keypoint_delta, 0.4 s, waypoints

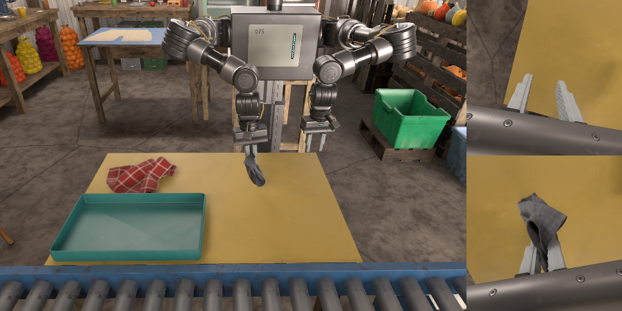R 68 622 929, 9 99 -5, -99 8 -13, 10. L 297 610 991, 0 100 0, -99 0 -14, 36. Base. Camera 1572, 0 55 84, 100 -1 0

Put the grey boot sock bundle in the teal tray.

R404469414462500464471492467 L500500500 B500500500
